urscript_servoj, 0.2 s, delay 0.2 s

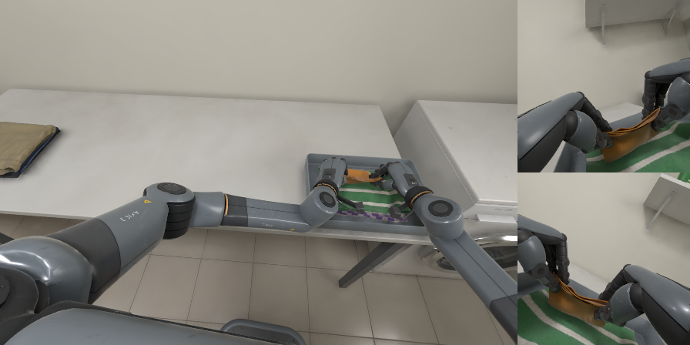R joints -1 50 -20 88 -71 6 131, 602 -286 901, 49 29 -82, 85 7 53, 1, tips 16 33 125, 24 50 125, 6 51 127, -13 47 121. L joints 51 11 -87 69 -32 -52 134, 602 -189 901, 50 -45 -74, -84 -6 -53, 1, tips 16 -34 125, 24 -50 125, 6 -53 126, -13 -48 121. Torso joints 718. Base. Head 9 52. Camera 125 11 1466, 61 9 -78, 15 -99 0
servoj([-0.0133, 0.8767, -0.3407, 1.5396, -1.2429, 0.1076, 2.2933]) # right
rq_move(252) # right
set_thumb([0.016, 0.033, 0.125]) # right
set_index([0.024, 0.050, 0.125]) # right
set_middle([0.006, 0.051, 0.127]) # right
set_ring([-0.013, 0.047, 0.121]) # right
servoj([0.8971, 0.1996, -1.5260, 1.1963, -0.5644, -0.9144, 2.3440]) # left
rq_move(253) # left
set_thumb([0.016, -0.034, 0.125]) # left
set_index([0.024, -0.050, 0.125]) # left
set_middle([0.006, -0.053, 0.126]) # left
set_ring([-0.013, -0.048, 0.121]) # left
set_torso([0.718])
set_base([0.000, 0.000, 0.0000])
set_head([0.1497, 0.9001])

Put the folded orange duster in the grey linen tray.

servoj([-0.0670, 0.8235, -0.2909, 1.5514, -1.2363, 0.1313, 2.2208]) # right
rq_move(255) # right
set_thumb([0.017, 0.050, 0.120]) # right
set_index([0.023, 0.043, 0.122]) # right
set_middle([0.006, 0.045, 0.123]) # right
set_ring([-0.013, 0.048, 0.121]) # right
servoj([0.8729, 0.1945, -1.5361, 1.2030, -0.5895, -0.9317, 2.3537]) # left
rq_move(255) # left
set_thumb([0.017, -0.050, 0.121]) # left
set_index([0.023, -0.042, 0.121]) # left
set_middle([0.006, -0.048, 0.123]) # left
set_base([0.000, 0.000, 0.0002])
